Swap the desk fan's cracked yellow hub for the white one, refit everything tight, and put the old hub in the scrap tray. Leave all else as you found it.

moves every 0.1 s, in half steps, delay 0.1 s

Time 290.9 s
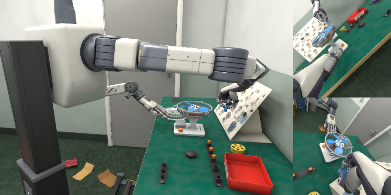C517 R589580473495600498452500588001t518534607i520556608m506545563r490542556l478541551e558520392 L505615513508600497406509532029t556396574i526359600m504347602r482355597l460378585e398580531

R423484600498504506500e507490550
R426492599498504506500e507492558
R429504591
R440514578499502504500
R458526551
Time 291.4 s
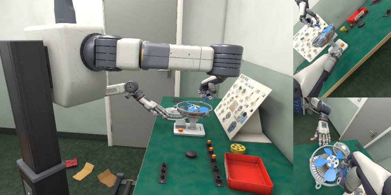C517 R573577494492600496454500589002t518534607i520556608m506545562r490543556l478541551e559519402 L505615513508600497406509532029t556396574i526359600m504347602r482355597l460378585e398580531

R480532527499502502500
R495524507
R499512502
hold
hold
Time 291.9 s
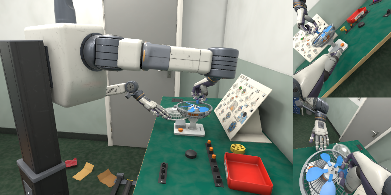C517 R568583501490599495455500589002t518534607i520556608m506545562r490543556l478541551e559522408 L505615513508600497406509532029t556396574i526359600m504347602r482355597l460378585e398580531

hold
hold
hold
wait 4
R500502500499502502500
R500506500496504505500t502508496
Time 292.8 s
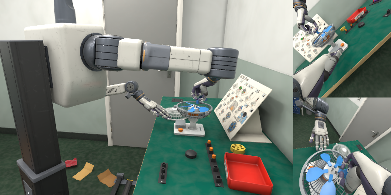C517 R567583501490599495455500589002t518534607i520556608m506545562r490543556l478541551e559522408 L505615513508600497406509532029t556396574i526359600m504347602r482355597l460378585e398580531

R500508500493504508500
R500506500491504512500
R502506501491506514500
R502506501491508514500
R500506500491508512500
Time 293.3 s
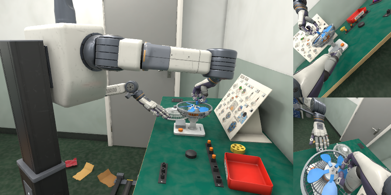C517 R567584501482598490459502591002t518534607i520556608m506545562r490543556l478541551e558523411 L505615513508600497406509532029t556396574i526359600m504347602r482355597l460378585e398580531

R500506500492506510500
R500508500495504509500
R500510500496502505500
R500508500
hold
